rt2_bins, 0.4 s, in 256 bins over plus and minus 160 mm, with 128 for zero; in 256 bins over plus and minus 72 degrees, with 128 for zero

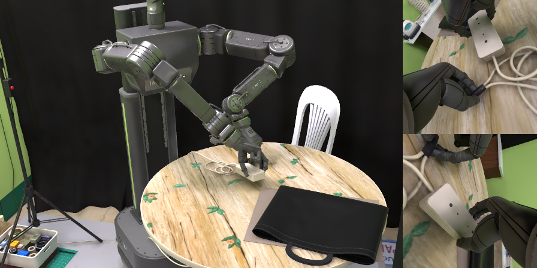R 599 62 776, 53 -10 -84, 15 99 -3, 41, tips 13 13 104, 20 66 105, 5 66 105, -9 36 47, -19 35 42. L 466 132 743, -9 -3 -100, -95 -28 10, 8, tips 14 -28 104, 20 -49 105, 5 -48 105, -9 -36 47, -18 -35 43. Camera 1682 -708 1530, -80 43 -42, 49 87 -4

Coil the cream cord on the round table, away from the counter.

0 128 123 126 127 129 130 172 128 128 128 128 128 128 128 128 128 128 128 128 128 128 128 120 108 128 128 128 104 255 127 128 128 128 129 127 128 128 128 128 128 128 128 128 128
